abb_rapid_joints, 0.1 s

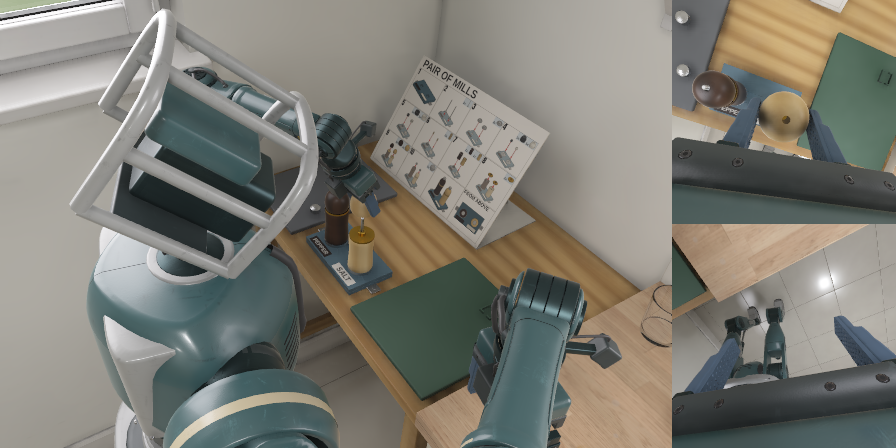R joints -15 130 35 122 -49 82 -133, 333 -250 325, 0 0 -100, 0 -100 0, 110. L joints 99 82 -94 137 -110 86 75, 383 328 199, 40 14 -91, 34 -94 0, 52. Torso joints 450. Base. Camera 15 -558 977, 25 71 -66, 95 -32 2
T_ROB_R: MoveAbsJ [-14.7,130.2,35.5,122.3,-49.2,81.6,-132.9], vmax, fine, tool0;
T_ROB_R: g_MoveTo 110.0;
T_ROB_L: MoveAbsJ [98.5,81.9,-93.5,137.0,-109.7,85.9,75.2], vmax, fine, tool0;
T_ROB_L: g_MoveTo 52.3;
Set_torso [450.1];
Set_base [0.0,0.0,0.0];

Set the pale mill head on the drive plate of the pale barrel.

T_ROB_L: MoveAbsJ [97.6,81.8,-94.1,137.2,-110.9,85.1,75.8], vmax, fine, tool0;
T_ROB_L: g_MoveTo 42.4;
Set_base [0.0,0.1,0.0];
